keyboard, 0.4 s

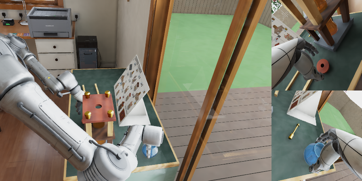R 141 807 673, 1 100 0, 30 0 95, 76, tips 11 2 134, 26 93 136, 7 97 135, -11 43 71. L -216 806 881, 0 100 0, -96 0 27, 72, tips 11 -7 134, 25 -95 135, 7 -95 135, -11 -44 71. Base. Camera 866, 5 57 82, 100 -9 0

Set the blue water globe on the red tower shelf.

R> r9 x19 thumb 1 21 -1 index -1 -9 0 middle 0 -11 -1 ring 0 0 -5
